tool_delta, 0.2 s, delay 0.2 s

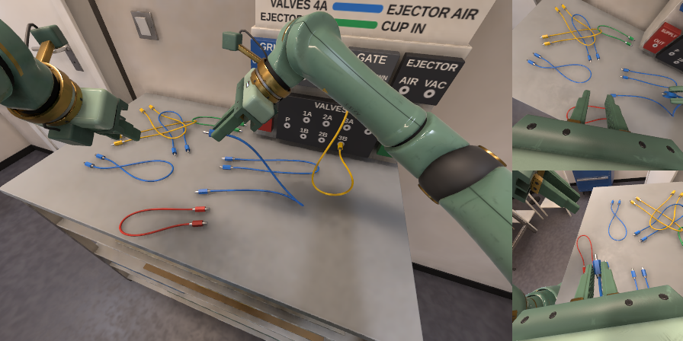R -72 247 346, -71 71 -1, -1 0 100, 14. L -240 231 317, 6 81 58, 100 0 -10, 28. Base. Head 0 46. Camera 1286, 0 72 69, 100 0 0

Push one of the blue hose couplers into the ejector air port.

R575522423458516536486 L500500500 E500499
